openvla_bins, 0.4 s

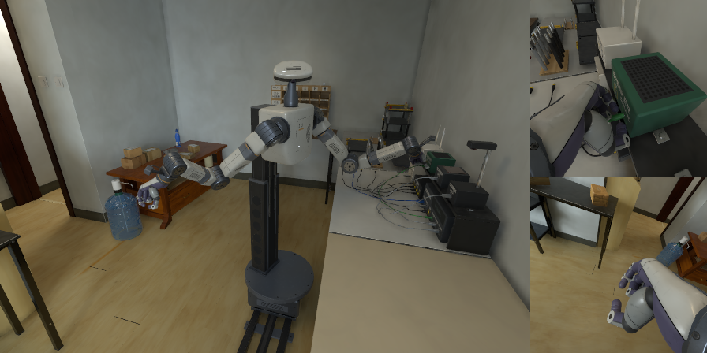R -468 127 1052, -15 98 9, -88 -17 43, 11, tips 17 28 106, 17 66 108, 7 43 74, -10 40 66, -21 39 59. L 910 -51 1495, 57 81 14, -29 36 -89, 11, tips 18 -28 107, 17 -65 108, 6 -44 74, -10 -41 64, -22 -39 59. Base. Camera 719, -1 -92 -39

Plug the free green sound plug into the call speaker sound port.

128 128 128 128 128 128 31 128 128 128 128 128 128 128 128 128 128 128 128 128 128 128 126 125 127 128 128 128 26 128 127 128 128 128 128 127 128 129 128 128 129 128 128 128 128 128 128
